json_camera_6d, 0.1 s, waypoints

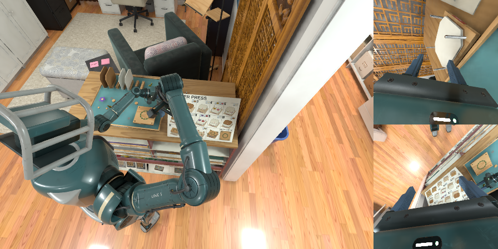R -51 -12 745, -1 52 85, -81 -51 30, 110. L -143 -206 1309, 91 2 42, -38 44 81, 60. Base. Camera 1952, 1 -52 -85
{"right": {"position": [-0.051, -0.012, 0.745], "rotation": [-0.592, 0.684, -0.426, -0.806, -0.511, 0.299], "gripper": 0.110}, "left": {"position": [-0.143, -0.206, 1.309], "rotation": [0.166, 0.897, -0.409, -0.383, 0.441, 0.812], "gripper": 0.060}, "base": [0.000, 0.000, 0.000]}

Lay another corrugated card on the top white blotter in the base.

{"right": {"position": [-0.051, -0.011, 0.746], "rotation": [-0.592, 0.684, -0.426, -0.806, -0.511, 0.299], "gripper": 0.110}, "left": {"position": [-0.161, -0.243, 1.268], "rotation": [0.166, 0.898, -0.407, -0.398, 0.438, 0.806], "gripper": 0.054}, "base": [0.000, 0.000, 0.000]}
